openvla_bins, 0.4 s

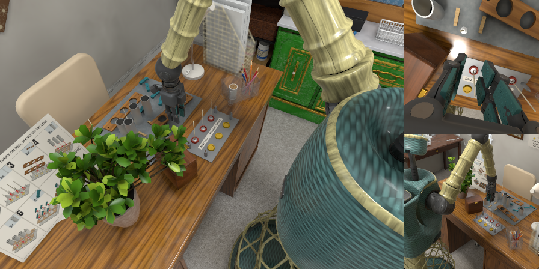R -103 -79 1019, 3 60 80, 51 -70 50, 28. Base. Camera 942, -3 -59 -80

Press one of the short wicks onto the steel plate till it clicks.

77 141 147 128 128 128 64 128 128 128
